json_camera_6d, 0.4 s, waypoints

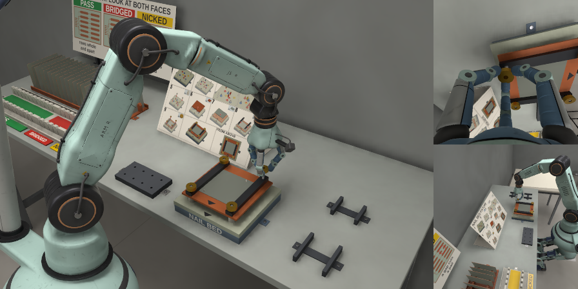R 135 68 1198, 4 83 56, -98 14 -13, 22, tips 0 -18 146, 16 10 145, -18 10 146. Base. Camera 853, -4 -83 -56
{"arm": {"position": [0.135, 0.068, 1.198], "rotation": [0.182, 0.542, -0.821, -0.982, 0.137, -0.128], "gripper": 0.022, "thumb": [0.000, -0.018, 0.146], "index": [0.016, 0.010, 0.145], "middle": [-0.018, 0.010, 0.146]}, "base": [0.000, 0.000, 0.000]}

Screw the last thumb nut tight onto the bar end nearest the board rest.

{"arm": {"position": [0.135, 0.071, 1.200], "rotation": [0.147, 0.564, -0.813, -0.989, 0.111, -0.102], "gripper": 0.007, "thumb": [-0.001, -0.001, 0.137], "index": [-0.005, -0.001, 0.134], "middle": [0.008, -0.003, 0.130]}, "base": [0.000, 0.001, 0.000]}
